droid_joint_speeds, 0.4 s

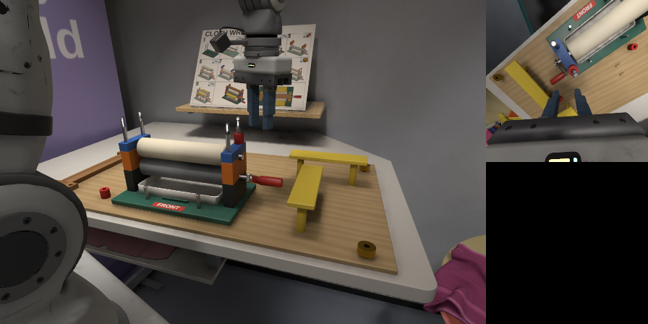R joints -3 8 114 1 58 15, 487 28 173, 0 1 -100, 20 98 1, 29. Torso joints 380. Camera 41 -282 299, 73 58 -36, 62 -79 -2

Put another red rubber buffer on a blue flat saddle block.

[0.23, 0.46, -0.38, 0.01, -0.10, -1.26, 0.69, 0.000]
